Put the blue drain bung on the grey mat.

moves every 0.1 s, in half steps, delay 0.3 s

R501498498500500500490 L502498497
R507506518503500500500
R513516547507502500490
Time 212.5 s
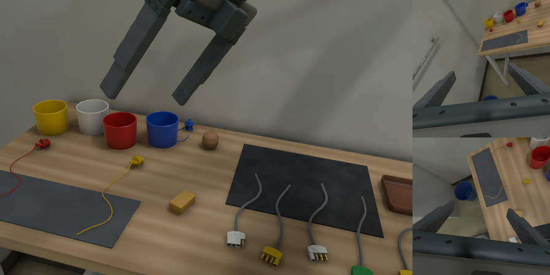C531 R482553366447585499558537572128e595502400 L422546275473551581593536509128e434569158

R520530580512504501500
R527540605516506502490
R531546620519508501500 L501498498
R532548628522508501490
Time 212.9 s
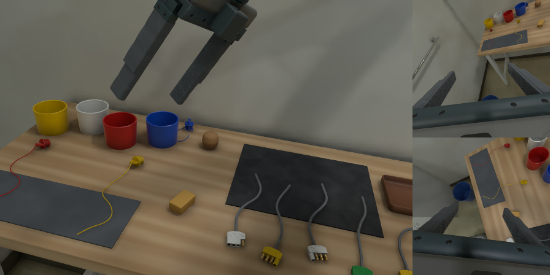C531 R483555370447585501558536573108e597500399 L422546275473552581593536508128e434569158

R532550631523510502500
R532552631524510501490e524494485
R532552628524510501500
R529554629526510502490 L502498497
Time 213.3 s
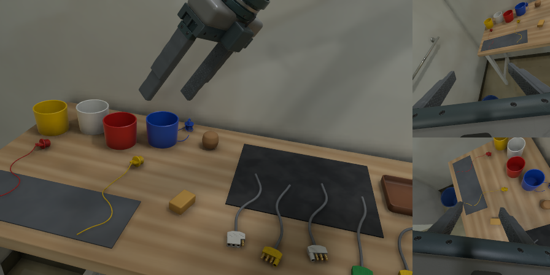C531 R488564392446583513561528574088e608493392 L422546275473552581593536508128e434569158

R529554629526510502500
R528556627526510502490e497518508
R528558627526510502500e493528512
R524560625524510501490e489540519
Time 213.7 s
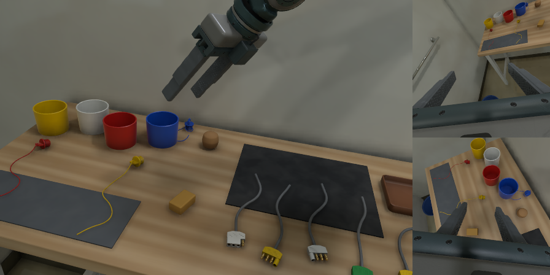C531 R493573413447580526565519574068e610493390 L422546275473552581593536508128e434569158

R524564622524508501500
R519566619524508501500
R515568611522508501500
R509568599519508501500
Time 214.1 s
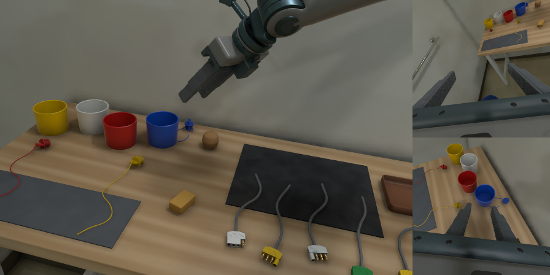C531 R497582432448576538568510573048e610496392 L422546275473552581593536508128e434569158

R504568582514506501500
R496564562512504501500e469552525
R493548540e473544520
R496526519
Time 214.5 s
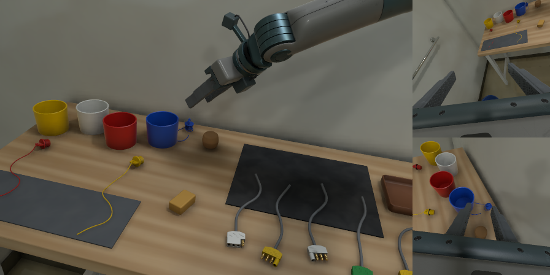C531 R500595452450571549571502570048e605505397 L422546275473552581593536508128e434569158

R498508506
hold
hold
hold
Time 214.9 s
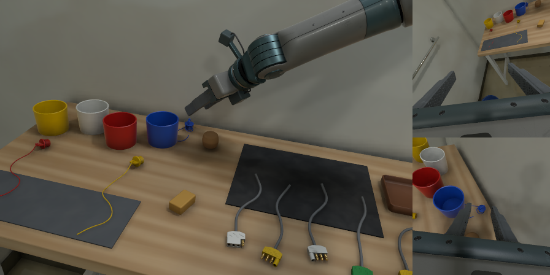C531 R499601457450569551572500570048e602510399 L422546275473552581593536508128e434569158

hold
hold
hold
R501494496
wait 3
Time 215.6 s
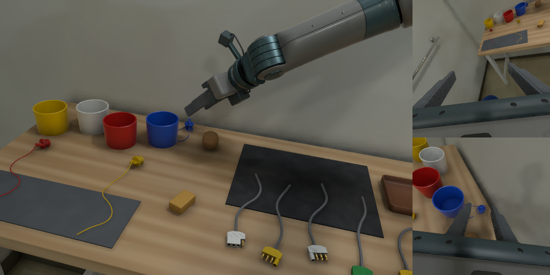C531 R499601457450569552572500570048e602511399 L422546275473552581593536508128e434569158

R497518508
R490540517
R482558524
R481560526
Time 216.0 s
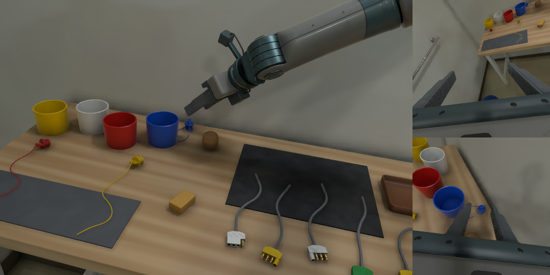C531 R499601457450569552572500570048e602511399 L422546274473552581593536508128e434569158

R481552523
R483544520
R486532515
R490524510
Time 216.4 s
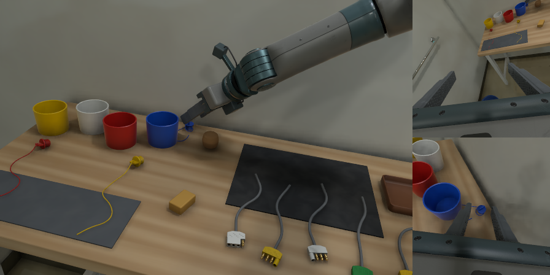C531 R496611461450569552572500570048e596516402 L422546275473552581593536508128e434569158

R495514506
hold
hold
R501498498500500500460
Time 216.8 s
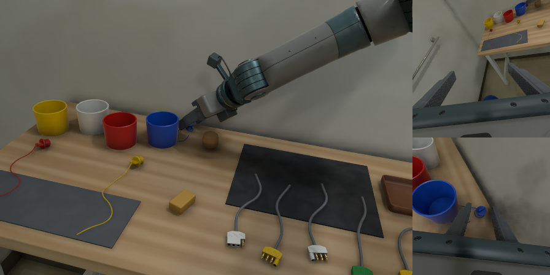C531 R494616464450569552572500570048e592519404 L422546275473552581593536508128e434569158

R501496498500500500460
R501496498500500500461
hold
hold
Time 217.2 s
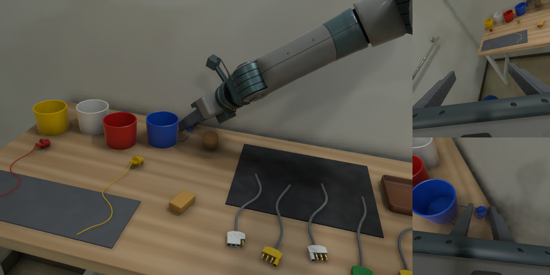C531 R493617464450569552572500570025e591519404 L422546274473552581593536508128e434569158

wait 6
R501474498
R501448496
R500424493
R498412489e530470487
R498408489e527472487
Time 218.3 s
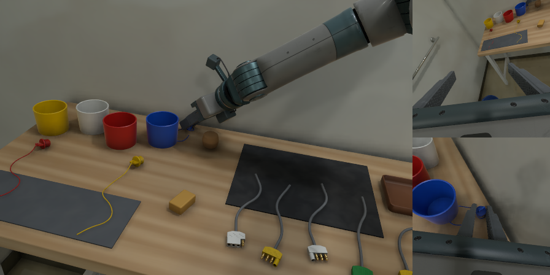C531 R493616464450569552572500570023e592519404 L422546275473552581593536508128e434569158

R495410484500498500500e524474488
R496418482e521474488
R495430479500496500500e517480490
R496440482
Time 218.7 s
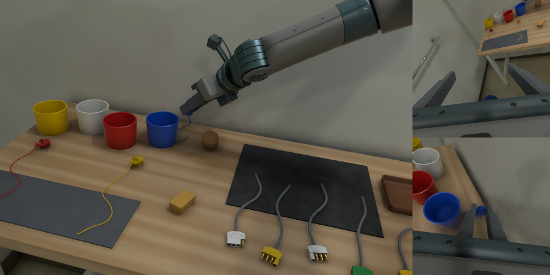C531 R493602463450569552572500570023e597513401 L422546274473552581593536509128e434569158

R495454484
R498470489
hold
R501492496
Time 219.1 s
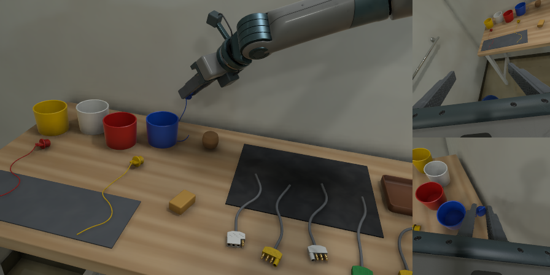C531 R492592460449570551571500571023e600510400 L422546275473552581593536509128e434569158

hold
hold
hold
hold
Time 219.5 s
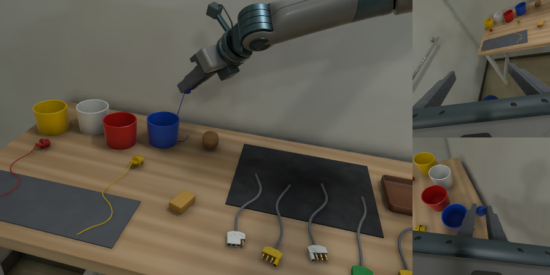C531 R492588459449570551571500571023e601509399 L422546275473552581593536508128e434569158

hold
hold
hold
hold
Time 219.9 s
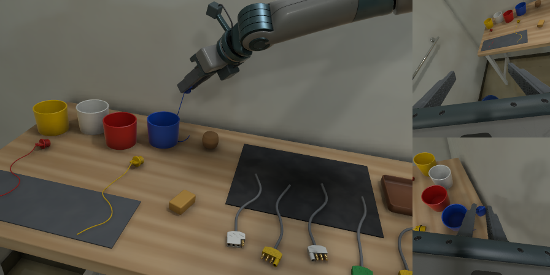C531 R492588459449570551571500571023e601509399 L422546275473552581593536508128e434569158

hold
hold
hold
hold
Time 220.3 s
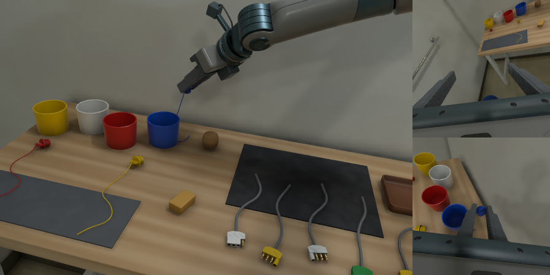C531 R492588459449570551571500571023e601509399 L422546275473552581593536508128e434569158

hold
hold
hold
hold
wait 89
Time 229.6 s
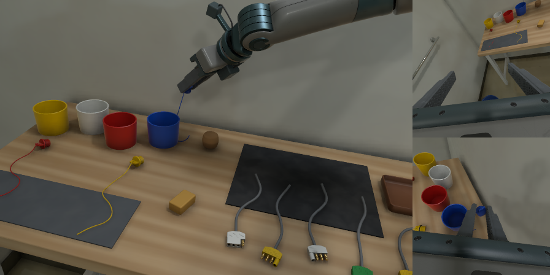C531 R492588459449570551571500571023e601509399 L422546275473552581593536508128e434569158

hold
hold
hold
R504492498
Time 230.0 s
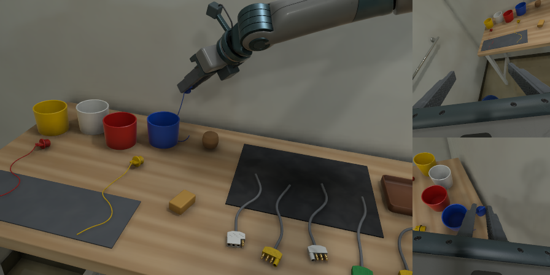C531 R492588459449570551571500571023e601509399 L422546275473552581593536508128e434569158

R504486498
R506482499
R506482499
R506482499
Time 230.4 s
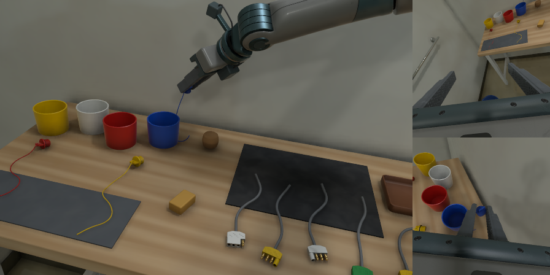C531 R492588459449570551571500571023e601509399 L422546275473552581593536508128e434569158

R506482499
hold
hold
hold
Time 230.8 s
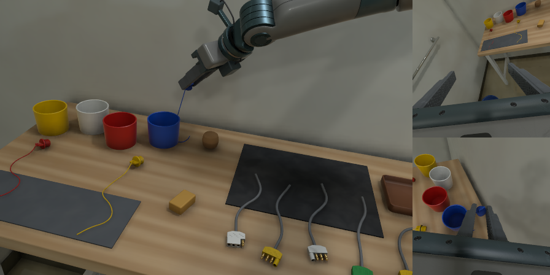C531 R492586459449570551571500571023e602508399 L422546275473552581593536508128e434569158

hold
hold
hold
hold
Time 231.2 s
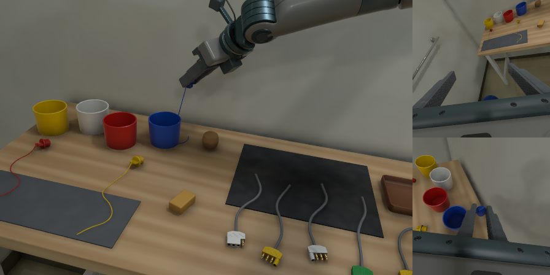C531 R493584459449570551571500571023e602507398 L422546275473552581593536508128e434569158

hold
hold
hold
hold
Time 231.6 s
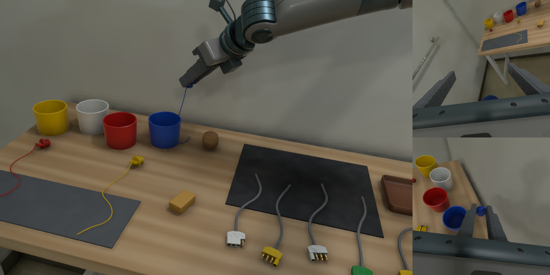C531 R493584459449570551571500571023e602507398 L422546275473552581593536508128e434569158

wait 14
R494494498
R487492498
R481488499
R478486499
R481484499
R484482498
